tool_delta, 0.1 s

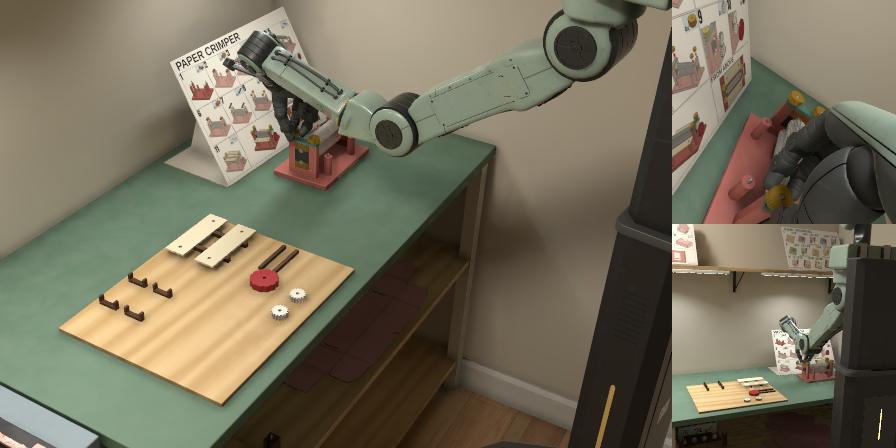R -70 978 1848, 0 100 0, 63 0 77, 11, tips 13 41 147, 34 70 149, 8 74 149, -13 51 67. Base. Camera 1099, 1 55 83, 100 -3 0

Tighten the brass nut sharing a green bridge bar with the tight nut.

R500498500500500514489t517536484i494481492m499480490r500500500 B500500500
